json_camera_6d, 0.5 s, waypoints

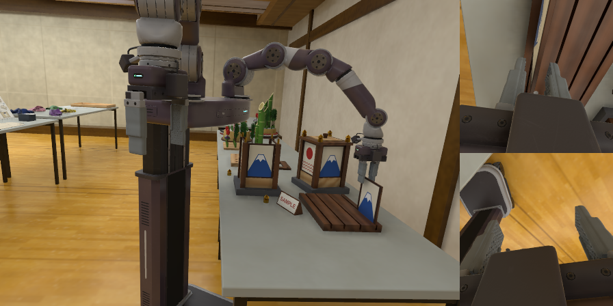R -121 -19 487, -5 97 22, -44 17 -88, 94. L 493 95 1020, -5 97 22, -100 -3 -6, 28. Base. Camera 443, 5 -97 -22
{"right": {"position": [-0.121, -0.019, 0.487], "rotation": [0.894, 0.146, -0.424, -0.445, 0.174, -0.879], "gripper": 0.094}, "left": {"position": [0.493, 0.095, 1.020], "rotation": [0.049, 0.223, -0.974, -0.998, -0.035, -0.058], "gripper": 0.028}, "base": [0.000, 0.000, 0.000]}

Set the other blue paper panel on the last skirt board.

{"right": {"position": [-0.120, -0.019, 0.487], "rotation": [0.894, 0.146, -0.424, -0.445, 0.174, -0.879], "gripper": 0.094}, "left": {"position": [0.494, 0.091, 1.020], "rotation": [0.049, 0.222, -0.974, -0.998, -0.035, -0.058], "gripper": 0.000}, "base": [0.000, 0.000, 0.000]}
